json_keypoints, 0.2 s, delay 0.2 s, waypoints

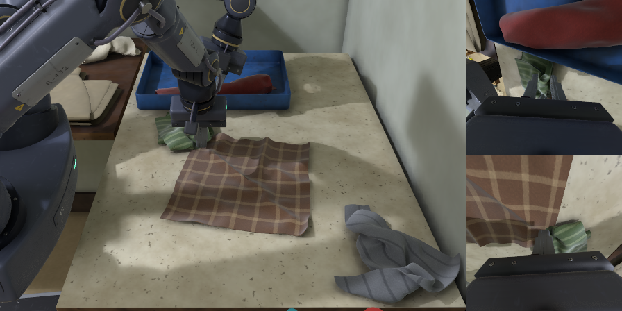R 428 161 17, 3 29 -96, -99 11 0, 0. L 446 280 67, -38 -15 -91, 92 -4 -38, 26. Base. Camera 398 -712 611, 9 80 -59, 99 -11 0
{"right": {"points": [424.2, 125.8, 131.3, 438.0, 159.7, 16.6, 418.2, 162.0, 16.6]}, "left": {"points": [492.6, 297.6, 176.5, 467.6, 279.4, 58.4, 425.4, 281.0, 75.9]}, "base": [0.0, 0.0, 0.000]}

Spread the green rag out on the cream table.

{"right": {"points": [423.8, 125.3, 127.5, 439.9, 159.1, 12.8, 415.4, 162.1, 12.9]}, "left": {"points": [473.4, 295.9, 202.0, 460.6, 276.1, 82.1, 416.8, 277.9, 95.2]}, "base": [0.0, -0.2, -0.001]}
